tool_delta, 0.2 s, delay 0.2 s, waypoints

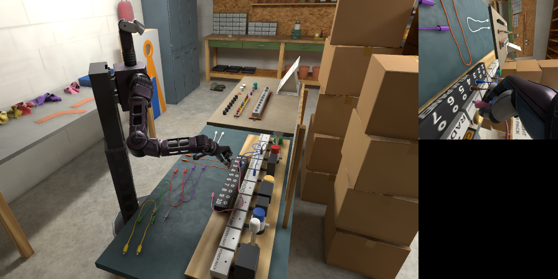R 80 702 991, 58 79 -19, 32 0 95, 3, tips 13 28 104, 13 50 106, 5 37 54, -9 35 48, -18 35 43. Base. Camera 838, -1 50 87, 100 2 0

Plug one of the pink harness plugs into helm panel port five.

R491524522480478479497t501508498i501491497m500500500r501499500l501499500 B500500500
